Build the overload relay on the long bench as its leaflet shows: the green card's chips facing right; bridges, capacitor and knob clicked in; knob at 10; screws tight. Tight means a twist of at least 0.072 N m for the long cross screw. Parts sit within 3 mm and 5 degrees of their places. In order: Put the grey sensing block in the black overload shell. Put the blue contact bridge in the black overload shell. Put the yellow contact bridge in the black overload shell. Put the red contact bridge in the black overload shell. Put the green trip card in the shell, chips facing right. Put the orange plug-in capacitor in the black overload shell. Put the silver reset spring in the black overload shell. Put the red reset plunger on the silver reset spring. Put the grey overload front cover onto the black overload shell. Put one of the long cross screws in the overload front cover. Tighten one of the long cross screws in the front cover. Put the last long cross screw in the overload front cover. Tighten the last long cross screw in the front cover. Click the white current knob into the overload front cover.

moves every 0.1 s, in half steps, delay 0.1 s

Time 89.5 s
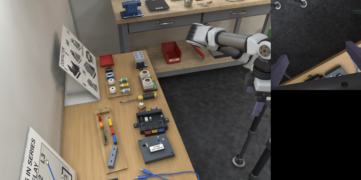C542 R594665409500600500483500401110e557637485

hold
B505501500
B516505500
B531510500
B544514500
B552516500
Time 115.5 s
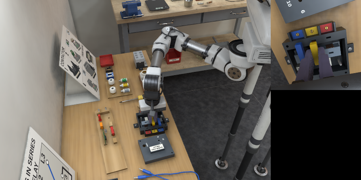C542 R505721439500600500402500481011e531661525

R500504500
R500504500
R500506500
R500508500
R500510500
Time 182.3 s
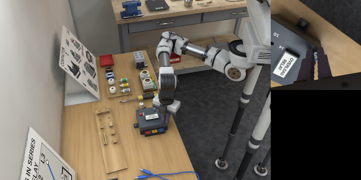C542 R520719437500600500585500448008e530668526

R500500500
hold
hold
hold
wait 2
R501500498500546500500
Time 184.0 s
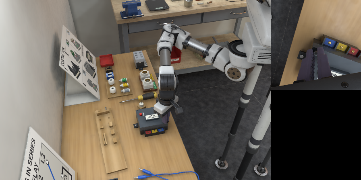C542 R520719437500600500423500436008e532658526

R502500501500614500500
R502500501500614500500
R502500501500614500500
R502500501500614500500
R502500501501614498500
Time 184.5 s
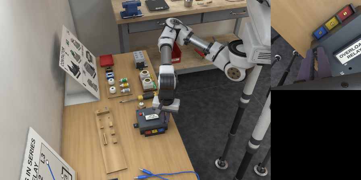C542 R519719437500600500406500535008e534650526

R503500499501612498500e501490496
R503500499502612501500e496506499
R503500499500614500500
R503500499500614500500e497508501
R504500499501614498500e496510501
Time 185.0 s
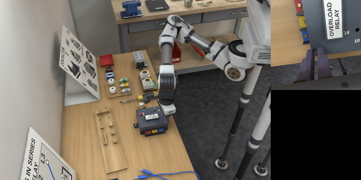C542 R519719437499600500484500599008e535646525

R504500499501614498500
R503500499501614498500e498502499
R503500499500612500500e497510501
R503500499500612500500
R503500499500606500510
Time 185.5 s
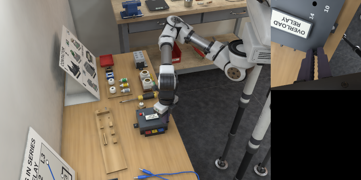C542 R519719437500600500577500563008e535647525

R503500497500568500506
hold
R503500497499504497500
R500500500500492500500
R499500502500452500500
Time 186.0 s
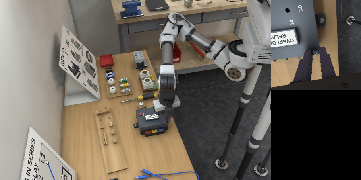C542 R520719437500600500596500528014e536643524

R500500500500406500500e491536510
R500500500498386499500
R500500500500382500500
R499498502500380500500
R500500500500380500500
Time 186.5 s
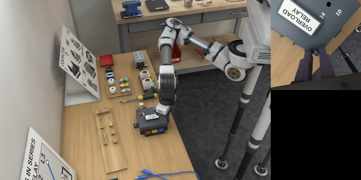C542 R520719437500600500539500592014e534650526

R498500499500382500500
R500500500500382500500
R500500500500382500500
R500500500500382500500
R500500500500380500500
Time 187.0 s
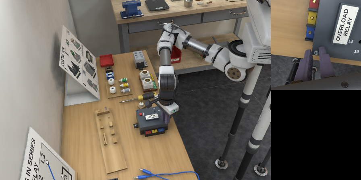C542 R520719437500600500436500577014e532658526

R500500500498380499500e495534503
R500500500498382499500
R500502500500382500500
R500500500500382500500
R500500500500380500500
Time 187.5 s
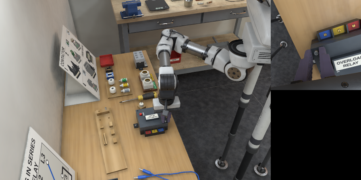C542 R520719437500600500402500479014e531665526

R500500500500380500500
R500500500500382500500
R500500500500382500500
R500500500500382500500e497522497
R500500500500382500500
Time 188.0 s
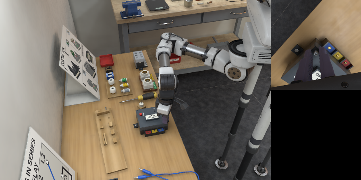C542 R520719437500600500474500403014e530670526

R498500499500380500500
R500500500500380500500e501492503
R500500500500382500500e502480501
R500500500500382500500
R500500500500390500486
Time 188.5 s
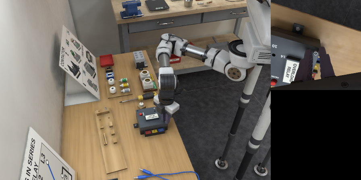C542 R520719437500600500574500433014e530671526

R500500500500430500500
R500500500500472500500
hold
hold
hold
hold
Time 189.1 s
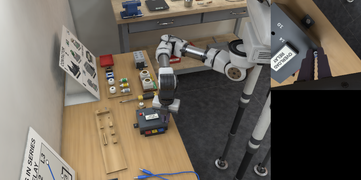C542 R520719437500600500595500469008e530672526

hold
R500500500500550500500
R500500500500598500500
R500500500500618500500
R500500500500618500500
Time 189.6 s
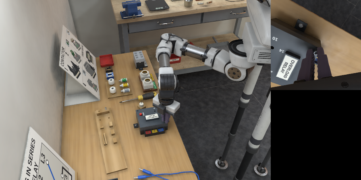C542 R520719437500600500572500430008e530671526

R502500501500618500500
R502500501500618500500
R503500499500618500500
R503500499500618500500
R503500499500620500500e503484503
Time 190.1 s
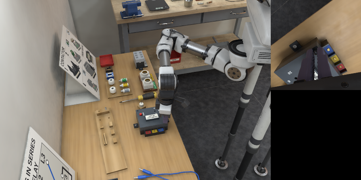C542 R520719437500600500471500404008e531664526

R503500499500620500500
R503500499498618499500
R503502499498618499500
R503502499500618500500
R503502499501618498500
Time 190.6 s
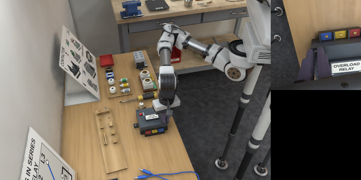C542 R519719437499600500402499482008e532659527

R503502499499620497500
R503502499498620499500
R503502499500618500500e506474496
R503502499500618500500
R503502499501618498500
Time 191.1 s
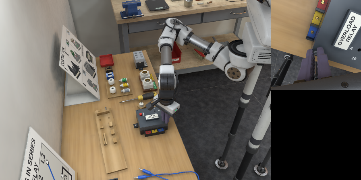C542 R519719437500600500439500579008e534651526

R503502499501618498500e501490496
R503502499500618500500e498506499
R503502499500620500500
R503502499500620500500e498502499
R503502499501618498500e497506501
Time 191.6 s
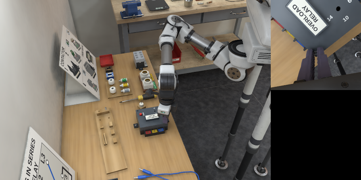C542 R519719437499600500542500591008e535646525

R503502499501618498500
R503502499500610500510e506476494
R503502499500570500507
hold
R503502499501504498500
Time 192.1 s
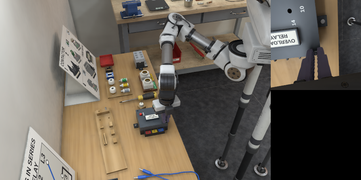C542 R520719437500600500596500528014e536644524

R500500500500492500500
R500498500500452500500
R500498500498408499500
R498500499498386499500
R499502502500382500500
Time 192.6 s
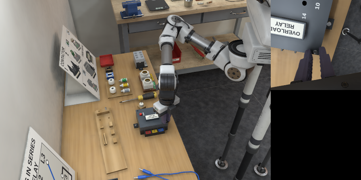C542 R520719437500600500575500566015e535646525

R500500500500380500500
R500500500500380500500
R500500500500382500500e491536503
R500500500500382500500
R500500500500380500500
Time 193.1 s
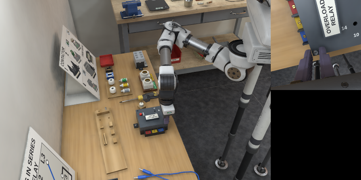C542 R520719437500600500475500597015e533655526

R500500500500380500500
R500500500500382500500
R498500499498382499500
R500500500498382499500
R500500500500382500500
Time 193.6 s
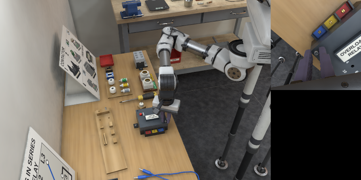C542 R520719437500600500403500522015e531662526

R500500500500382500500
R500500500500380500500e495528496
R500500500500380500500
R500500500500382500500
R500500500500382500500
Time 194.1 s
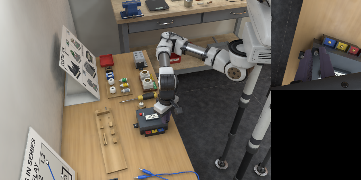C542 R520719437500600500436500424015e530668526

R500500500500380500500
R500500500500380500500
R500500500500382500500
R500500500500382500500e500502500
R500502500500382500500e502484501
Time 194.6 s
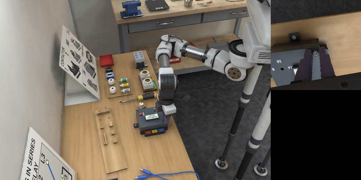C542 R520719437500600500538500408015e530672526

R500502500500382500500
R500500500500388500486
R500498500500430500500
R500500500500474500500
R500500500
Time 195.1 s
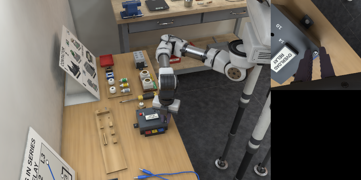C542 R520719437500600500595500468015e530672526

hold
hold
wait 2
R500500500500548500500
R500500500500596500500
R502500501500618500500
